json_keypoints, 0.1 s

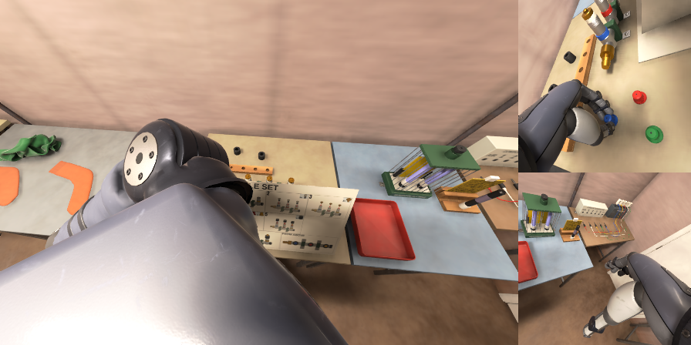R 475 -354 537, 0 0 -100, 100 0 0, 96, tips 15 -12 123, 21 106 124, 4 106 125, -13 107 122, -28 104 102. L 103 496 24, 0 0 -100, -98 17 0, 9, tips 15 -34 124, 23 -59 126, 7 -57 125, -10 -40 63, -21 -39 57. Base. Head 57 58. Camera 88 58 735, 29 44 -85, 83 -55 0
{"right": {"points": [475.6, -354.0, 657.4, 417.5, -354.0, 537.5, 533.5, -353.9, 537.4], "thumb": [14.9, -12.1, 123.1], "index": [21.1, 105.7, 124.2], "middle": [3.9, 106.3, 125.3], "ring": [-12.5, 106.7, 121.6], "little": [-28.2, 104.4, 102.2]}, "left": {"points": [103.3, 496.6, 143.9, 89.1, 498.7, 23.8, 117.6, 493.6, 23.9], "thumb": [15.4, -34.3, 123.7], "index": [23.5, -59.3, 125.7], "middle": [6.6, -57.2, 125.4], "ring": [-9.7, -40.3, 62.9], "little": [-20.8, -39.0, 56.9]}, "base": [0.0, 0.0, 0.000], "head": [0.987, 1.013]}

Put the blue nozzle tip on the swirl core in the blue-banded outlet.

{"right": {"points": [475.6, -354.2, 657.4, 417.5, -354.2, 537.4, 533.5, -354.1, 537.4], "thumb": [14.9, -12.0, 123.1]}, "left": {"points": [106.4, 494.1, 162.6, 96.7, 495.7, 42.6, 116.3, 491.5, 42.6], "thumb": [15.3, -40.1, 122.8], "index": [22.8, -55.3, 124.9], "middle": [6.4, -54.4, 123.9], "ring": [-9.7, -40.3, 60.6], "little": [-20.9, -39.0, 55.0]}, "base": [0.1, 0.0, 0.000]}
